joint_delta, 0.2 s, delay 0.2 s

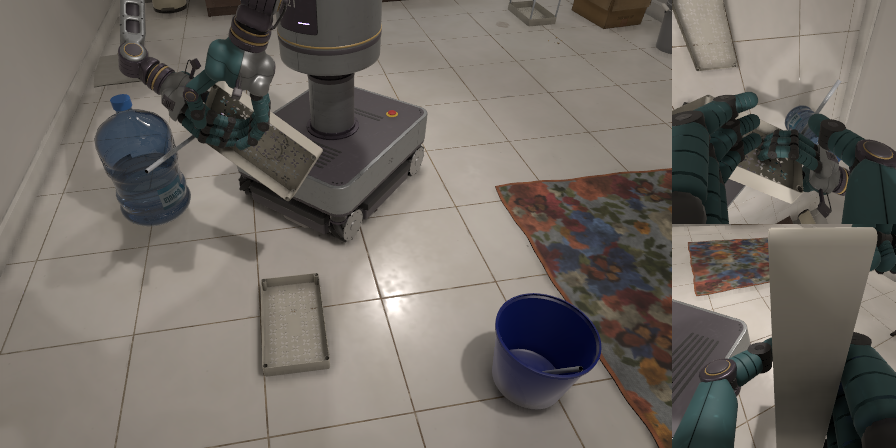R joints 61 102 52 89 -50 52 -16, 513 34 538, -21 85 -47, 95 29 10, 0, tips 0 -16 231, 37 10 231, 0 9 231, -37 9 230. L joints 16 50 3 112 15 9 99, 651 152 661, 18 -37 -91, 60 -69 40, 76, tips 0 53 232, 37 -51 234, 0 -51 235, -37 -51 234. Torso joints 13. Camera 1332 999 1291, -59 -44 -68, -58 81 -2

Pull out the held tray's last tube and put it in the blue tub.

R501502501498502502497500t500523488i500487494m500488495r500488494 L510568524471425440401500t500500500i500500500m500500500r500500500
